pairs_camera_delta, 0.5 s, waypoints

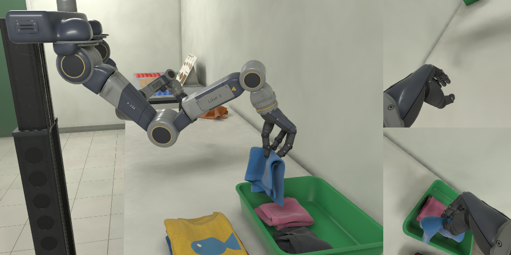R 232 70 933, -16 95 28, 97 10 21, 5, tips 4 26 124, 22 44 123, 2 50 127, -13 48 123, -27 49 110. L -19 -39 1659, 1 95 31, -91 -12 40, 29, tips 15 -25 124, 21 -69 126, 4 -69 125, -13 -70 122, -28 -72 109. Base. Camera 1377, -1 -95 -31

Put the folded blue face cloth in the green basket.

R: position x=+5 y=+52 z=+9 rotation rx=-0.9 ry=-0.7 rz=+3.8 grip=-5 thumb thumb_x=+13 thumb_y=+33 thumb_z=-10 index index_x=-2 index_y=-10 index_z=-5 middle middle_x=+3 middle_y=-9 middle_z=-5 ring ring_x=+0 ring_y=-1 ring_z=-1 | L: position x=+0 y=+0 z=+0 grip=+1 thumb thumb_x=+0 thumb_y=+1 thumb_z=+0 index index_x=+0 index_y=+0 index_z=+0 middle middle_x=+0 middle_y=+0 middle_z=+0 ring ring_x=+0 ring_y=-1 ring_z=+0 little little_x=+0 little_y=+0 little_z=+0 | base forward=+0 left=+0 turn_left=+0.0
